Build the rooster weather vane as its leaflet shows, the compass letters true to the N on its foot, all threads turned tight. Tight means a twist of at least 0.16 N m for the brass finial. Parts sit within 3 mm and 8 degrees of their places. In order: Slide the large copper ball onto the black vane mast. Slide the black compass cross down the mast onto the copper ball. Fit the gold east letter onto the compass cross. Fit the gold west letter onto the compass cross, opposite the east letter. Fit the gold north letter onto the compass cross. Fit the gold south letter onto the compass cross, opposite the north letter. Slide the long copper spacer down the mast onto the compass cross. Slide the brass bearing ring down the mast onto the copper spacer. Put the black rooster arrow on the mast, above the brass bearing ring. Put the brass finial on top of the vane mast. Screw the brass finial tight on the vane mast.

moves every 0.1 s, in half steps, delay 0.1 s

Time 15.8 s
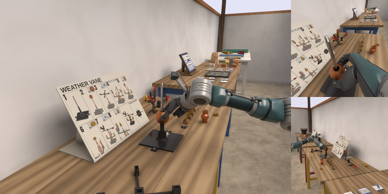C516 R520583450434574515527504596049t515515624i524580625m506580626r490543556l478542551e624565405

R501538496
R501524496t502523495i498488498m500487496
R501514496e502500500
R501510496
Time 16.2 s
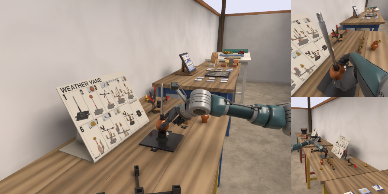C516 R520592450434574516527504596049t516516624i524580625m506580626r490543556l478542551e625568404

hold
R501502496t501525495i498487498m500487497
hold
hold
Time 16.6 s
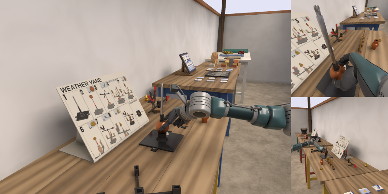C516 R520593450434574516527504596049t517516624i523580625m506580625r490543556l478542551e625568404

hold
Rt500513498i499493499m500493499
R503496495t500499500i500499500m500499500
R505492495i500501500m500501500
R507490494t500498500i500501500m500501500
R515482492t500498500i500502500m500502500
